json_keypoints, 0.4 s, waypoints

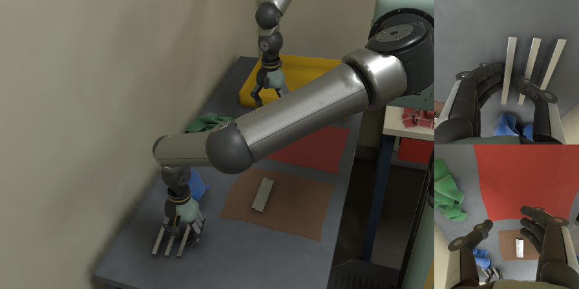R 439 -188 158, 0 1 -100, -100 0 0, 49, tips 0 -34 145, 23 32 146, 0 33 146, -23 33 146. L 551 302 19, 1 0 -100, 98 17 1, 21, tips 0 21 144, 23 -18 147, 0 -18 146, -23 -18 147. Base. Camera 96 1051 998, 32 -72 -61, -93 -35 -7
{"right": {"points": [439.1, -189.3, 278.0, 473.6, -188.1, 158.0, 404.4, -188.1, 158.1], "thumb": [0.0, -34.3, 144.8], "index": [23.0, 32.4, 146.3], "middle": [0.0, 32.6, 146.3], "ring": [-23.0, 32.6, 146.3]}, "left": {"points": [549.5, 301.8, 139.2, 570.8, 305.6, 19.4, 530.6, 298.5, 19.0], "thumb": [0.0, 20.8, 144.4], "index": [23.0, -17.5, 146.6], "middle": [0.0, -17.7, 146.1], "ring": [-23.0, -17.8, 147.1]}, "base": [0.0, 0.0, 0.000]}

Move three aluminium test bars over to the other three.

{"right": {"points": [439.3, -189.1, 278.0, 473.8, -188.0, 157.9, 404.6, -188.0, 158.0], "thumb": [0.0, -34.3, 144.9], "index": [23.0, 32.8, 146.4], "middle": [0.0, 32.9, 146.4], "ring": [-23.0, 33.0, 146.4]}, "left": {"points": [549.9, 301.6, 145.1, 576.2, 306.3, 25.3, 525.9, 297.5, 24.8], "thumb": [0.0, 27.0, 145.0], "index": [23.0, -25.6, 146.5], "middle": [0.0, -24.7, 146.7], "ring": [-23.0, -25.1, 146.1]}, "base": [-0.3, 0.1, 0.000]}
